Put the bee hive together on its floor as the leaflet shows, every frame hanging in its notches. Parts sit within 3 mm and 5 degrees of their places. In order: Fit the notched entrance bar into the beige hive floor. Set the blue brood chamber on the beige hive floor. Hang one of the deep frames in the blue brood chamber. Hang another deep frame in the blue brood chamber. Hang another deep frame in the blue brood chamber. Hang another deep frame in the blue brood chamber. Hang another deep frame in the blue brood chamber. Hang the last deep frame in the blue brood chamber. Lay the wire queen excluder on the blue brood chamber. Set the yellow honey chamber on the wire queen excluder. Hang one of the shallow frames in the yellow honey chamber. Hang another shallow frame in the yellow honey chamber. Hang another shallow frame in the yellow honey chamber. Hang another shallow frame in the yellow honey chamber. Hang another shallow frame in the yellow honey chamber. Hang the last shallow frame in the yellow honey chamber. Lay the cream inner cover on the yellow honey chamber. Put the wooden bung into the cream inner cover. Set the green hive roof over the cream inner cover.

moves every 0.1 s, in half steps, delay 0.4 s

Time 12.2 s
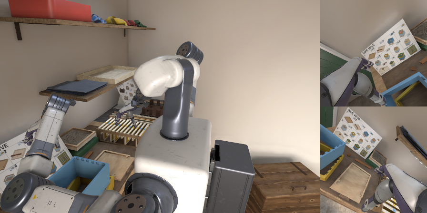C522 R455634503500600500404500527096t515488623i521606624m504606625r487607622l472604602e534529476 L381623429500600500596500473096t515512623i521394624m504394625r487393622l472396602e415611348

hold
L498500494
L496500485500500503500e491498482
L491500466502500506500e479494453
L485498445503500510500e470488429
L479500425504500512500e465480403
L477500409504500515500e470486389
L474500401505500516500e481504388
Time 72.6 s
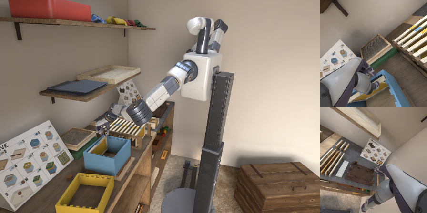C522 R547598704500600500414500551096t515488623i521606624m504606625r487607622l472604602e616493658 L414668531500600500596500472009t515471624i515436626m506457574r490459566l478461559e479594456

L502484499
L507494499
L512508499
L509520498
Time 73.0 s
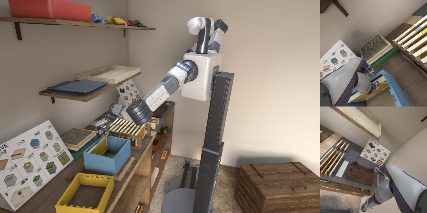C522 R547598704500600500414500551096t515488623i521606624m504606625r487607622l472604602e616493658 L414667531500600500596499472009t515471624i515436626m506457574r490459566l478461559e479594456

L502524499501500502500
L497518500
L494506502
L492500503
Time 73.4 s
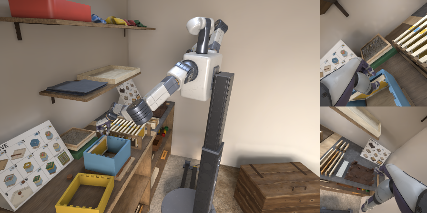C522 R547598704500600500414500551096t515488623i521606624m504606625r487607622l472604602e616493658 L415667531500600500596500472009t515471624i515436626m506457574r490459566l478461559e479593455

L494496502
L497490500
L499484498
L500488500
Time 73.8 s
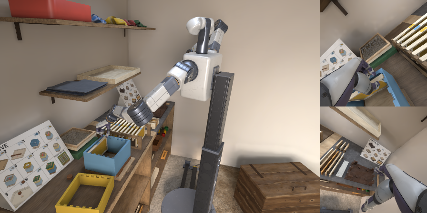C522 R547598704500600500414500551096t515488623i521606624m504606625r487607622l472604602e616493658 L414670531500600500596500472009t515471624i515436626m506457574r490459566l478461559e480595456

hold
hold
hold
hold
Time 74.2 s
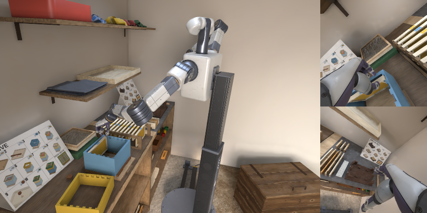C522 R547598704500600500414500551096t515488623i521606624m504606625r487607622l472604602e616493658 L414668531500600500596500472009t515471624i515436626m506457574r490459566l478461559e479594456

L500490500
L502484499
L506494498e495486496
L509510498499500498500e499496498
L506520498
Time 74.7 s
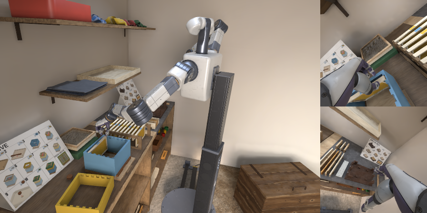C522 R547598704500600500414500551096t515488623i521606624m504606625r487607622l472604602e616493658 L414667531500600500596500472009t515471624i515436626m506457574r490459566l478461559e479594456

L503524500
L497518500
L494508502
L494500502
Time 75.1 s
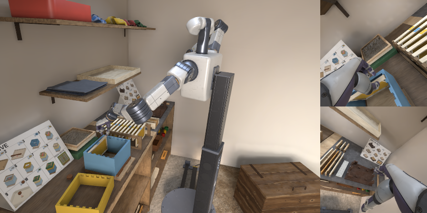C522 R547598704500600500414500551096t515488623i521606624m504606625r487607622l472604602e616493658 L415667531500600500596500472009t515471624i515436626m506457574r490459566l478461559e479592455

L494496502
L496488501
L498484501
L500488500
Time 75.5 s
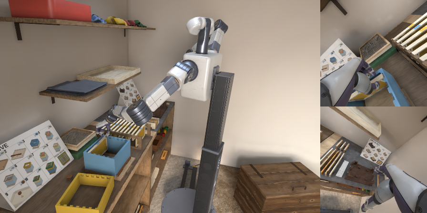C522 R547598704500600500414500551096t515488623i521606624m504606625r487607622l472604602e616493658 L415670531500600500596500472009t515471624i515436626m506457574r490459566l478461559e479595456

hold
hold
hold
L500490500t501497500i501505499l501500500
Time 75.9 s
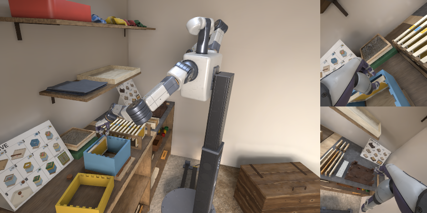C522 R547598704500600500414500551096t515488623i521606624m504606625r487607622l472604602e616493658 L414668531500600500596500472009t515471624i515436626m506457574r490459566l478461559e479594456

L502478503t501493499i501509498m500500498r500500497l501500498
L515466513t500498500i500504499m500499500r500501500l501500500
L531462527i500498500m500500501l500500501
L554472547
L572488563
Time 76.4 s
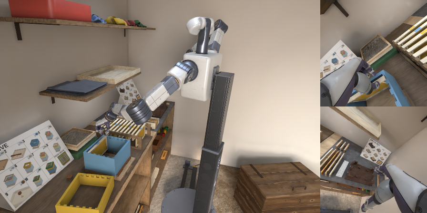C522 R547598704500600500414500551096t515488623i521606624m504606625r487607622l472604602e616493658 L414666531500600500596500472007t515470624i516438625m506457574r490459566l479461559e478593456

L578502568
L580508570r500499500e501548537
L582512573e503554546
L581512571e508558552
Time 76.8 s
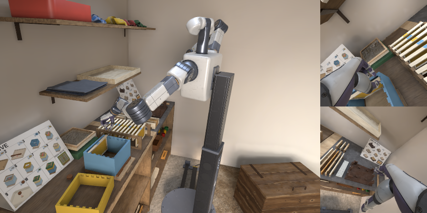C522 R547598704500600500414500551096t515488623i521606624m504606625r487607622l472604602e616493658 L423660539500600500596500472005t515468624i516439625m506457575r490460566l479461560e478593456

L581516569e513560556
L580518570500498500500e515560562
L580520570
L580522570
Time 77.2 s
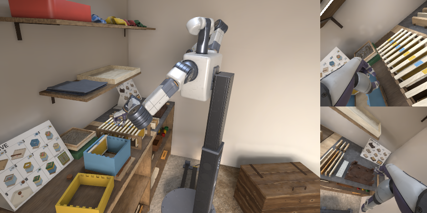C522 R547598704500600500414500551096t515488623i521606624m504606625r487607622l472604602e616493658 L440661554500600500596500472006t515468624i516438625m506457575r490460566l478461560e479603464

L576528565
L568532558
L550536542
L530536525e514518525
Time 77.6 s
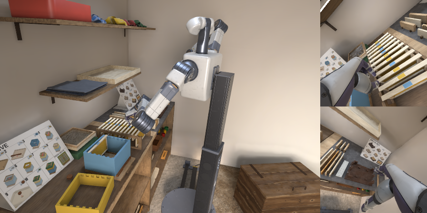C522 R547598704500600500414500551096t515488623i521606624m504606625r487607622l472604602e616493658 L457665569500600500596500473006t515468624i516438625m506457575r490460566l478461560e482616477

L513530510
L502520503
L500512500
hold
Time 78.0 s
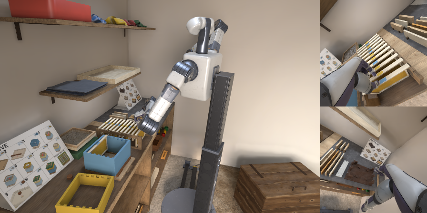C522 R547598705500600500414500551096t515488623i521606624m504606625r487607622l472604602e616493658 L470672580500600500596500473006t515468624i516438625m506457575r490460566l478461560e489626489

hold
hold
L494492495t500503500i499497500
L486484488501500502500
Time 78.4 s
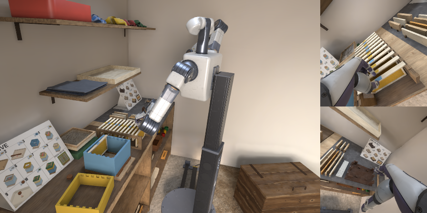C522 R547598704500600500414500551096t515488623i521606624m504606625r487607622l472604602e616493658 L471676581500600500596500473006t515468624i516438625m506457575r490460566l478461560e490628491

L470474475501500504500t500503500
L455468459501500504500
L441468444502500506500e473458440
L431474434503500508500e473448430
L426478431503500508500
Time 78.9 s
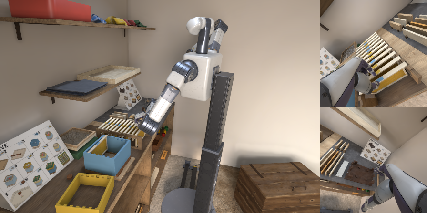C522 R547598705500600500414500551096t515488623i521606624m504606625r487607622l472604602e616493658 L469674580500600500596500473008t515470624i515436625m506457575r490460566l478461560e489627489

L423482431503500508500
L423484431502500509500
L426484431501500507500
L425486429502500506500e490434445
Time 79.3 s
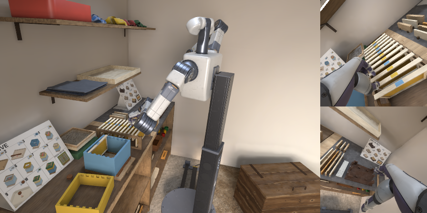C522 R547598704500600500414500551096t515488623i521606624m504606625r487607622l472604602e616493658 L459668571496600501596505473010t515472624i515436625m506457575r490460566l478461560e484619478

L422488429503502508500e492434448
L422490429502500509500e496440455
L425494429502500509500
L433502440503500508500
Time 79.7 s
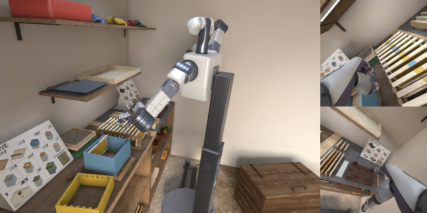C522 R547598704500600500414500551096t515488623i521606624m504606625r487607622l472604602e616493658 L441664554489599503596511473010t515472624i515436625m506457575r490460566l478461560e482607464

L445512449502500506500
L464520467501500504500
L482526484
L494528495
